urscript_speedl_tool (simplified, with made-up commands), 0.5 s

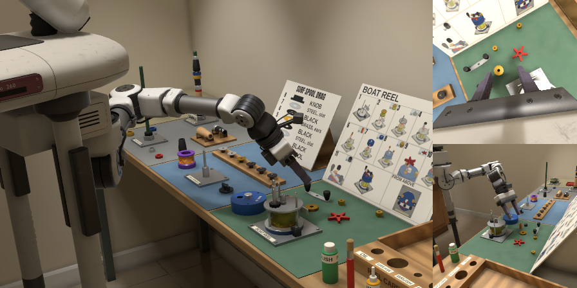R 168 628 1612, 56 82 11, 19 0 -98, 54. Camera 744, -2 31 95, 100 8 0

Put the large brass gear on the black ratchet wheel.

speedl(in_tool([-0.026, -0.050, 0.125, -0.16, -0.01, 0.22]), a=5)
rq_move(130)
